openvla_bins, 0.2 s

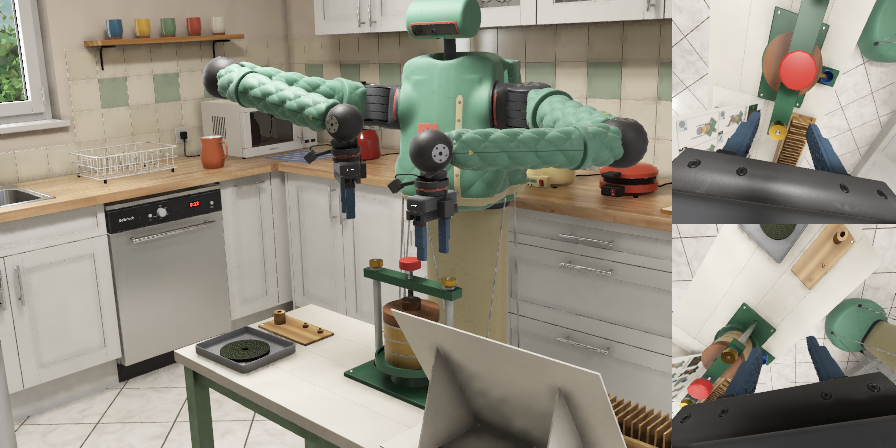R 29 -32 1848, 5 97 23, -15 -22 96, 58. L 201 56 1612, 5 97 23, 71 -20 68, 61. Base. Camera 762, -5 -97 -24

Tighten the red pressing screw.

121 120 141 126 123 127 135 115 125 142 124 55 110 142 128 128 128
